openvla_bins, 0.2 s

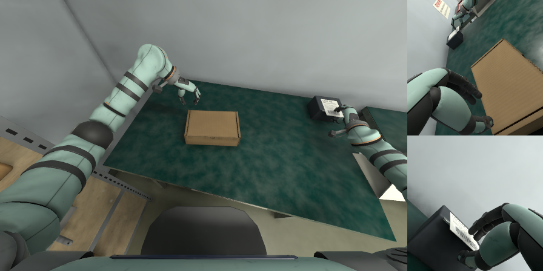R 628 -99 646, 20 -13 97, 23 -96 -17, 28, tips 13 19 104, 17 60 105, 4 59 106. L -58 -139 568, 0 55 83, -99 10 -7, 30, tips 13 -18 104, 18 -61 105, 3 -61 106. Base. Head 0 49. Camera 1346, 0 -55 -83

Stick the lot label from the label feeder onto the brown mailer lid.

128 128 128 128 128 128 84 128 129 128 128 128 128 128 126 128 128 128 128 128 128 128 94 128 128 128 128 128 128 128 128 128 128 128 128 128 128
